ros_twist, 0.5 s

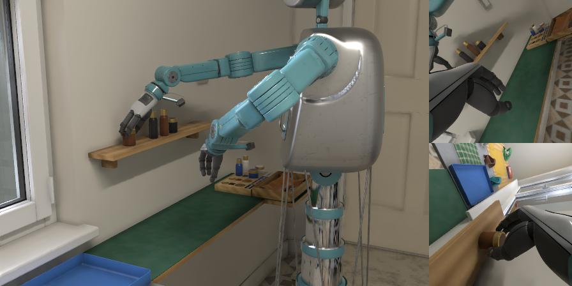R 623 138 353, 50 -8 -86, 16 99 0, 40, tips 16 19 125, 22 73 125, 4 74 126. L 344 199 243, 15 -21 -97, -56 79 -26, 26, tips 15 -27 124, 21 -67 125, 4 -68 125. Base. Camera -33 1699 678, 23 -95 -21, -97 -23 -1

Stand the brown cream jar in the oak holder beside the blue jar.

right_twist: {linear: {x: 0.000, y: 0.000, z: 0.000}, angular: {x: 0.00, y: 0.00, z: 0.00}}
right_gripper: {position: 0.022}
right_thumb: {thumb_x: 0.000, thumb_y: 0.018, thumb_z: -0.005}
right_index: {index_x: -0.002, index_y: -0.008, index_z: -0.002}
right_middle: {middle_x: -0.001, middle_y: -0.003, middle_z: -0.001}
left_twist: {linear: {x: 0.000, y: 0.000, z: 0.000}, angular: {x: 0.00, y: 0.00, z: 0.00}}
left_gripper: {position: 0.026}
left_thumb: {thumb_x: 0.000, thumb_y: 0.000, thumb_z: 0.000}
left_index: {index_x: 0.000, index_y: 0.000, index_z: 0.000}
left_middle: {middle_x: 0.000, middle_y: 0.000, middle_z: 0.000}
cmd_vel: {linear: {x: 0.000, y: 0.000}, angular: {z: 0.000}}
